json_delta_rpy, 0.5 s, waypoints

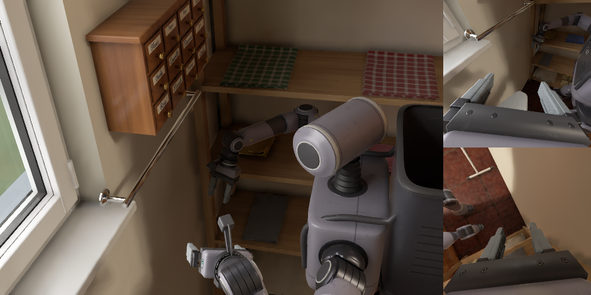R 492 -244 946, 23 27 -94, 95 -28 15, 52. L 317 340 1285, 48 -73 -49, -88 -40 -27, 94. Camera 44 1089 2082, 25 -79 -55, -96 -27 -6

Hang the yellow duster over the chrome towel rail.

{"right": {"position": {"x": -12.0, "y": -138.0, "z": 22.0}, "rotation": {"roll": 5.5, "pitch": 1.4, "yaw": -34.0}}, "left": {"position": {"x": -0.1, "y": 0.1, "z": 0.0}}}
